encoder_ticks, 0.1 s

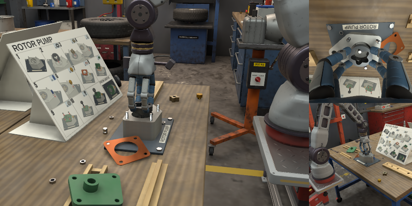R joints -4 18 124 1 37 -87, 737 28 93, 1 1 -100, 1 100 1, 43, tips 19 -29 146, 18 30 146, -18 29 146, -18 -29 146. Torso joints 344. Base. Camera 554 849 405, 16 -92 -34, -98 -18 1
2008,2250,3462,2055,2471,1063,43,19,-29,146,18,30,146,-18,29,146,-18,-29,146,344,0,0,2048

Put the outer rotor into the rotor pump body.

2004,2259,3462,2054,2468,1062,28,18,1,134,19,-14,125,-17,-13,126,-17,13,126,344,0,0,2048
